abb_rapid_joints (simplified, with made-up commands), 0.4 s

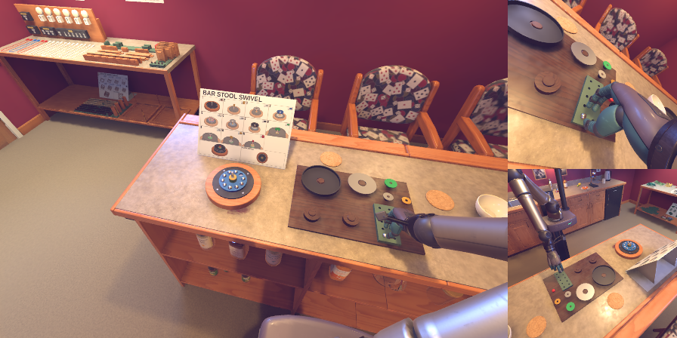R joints 57 42 33 117 26 -9 -56, 493 -185 64, 0 0 -100, 99 -15 0, 22, tips 15 28 124, 24 65 125, 6 66 125, -10 40 66, -22 39 60. Torso joints 888. Base. Camera 20 169 774, 67 15 -73, 22 -98 0
MoveAbsJ [57.3,41.7,32.6,116.9,26.3,-8.5,-56.4], v10, fine, tool0;
g_MoveTo 22.2;
Set_thumb [15.0,28.4,124.2];
Set_index [23.7,65.2,125.0];
Set_middle [6.4,65.9,125.3];
Set_ring [-9.9,39.8,65.8];
Set_little [-21.6,38.7,59.8];
Set_torso [888.3];
Set_base [0.0,0.0,0.0];

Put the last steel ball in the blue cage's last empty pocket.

MoveAbsJ [57.3,41.8,32.8,117.1,26.2,-8.9,-56.4], v10, fine, tool0;
g_MoveTo 22.1;
Set_thumb [15.1,27.7,124.3];
Set_index [23.7,64.5,125.0];
Set_middle [6.4,66.0,125.3];
Set_ring [-10.0,39.8,65.7];
Set_little [-21.4,38.7,59.9];
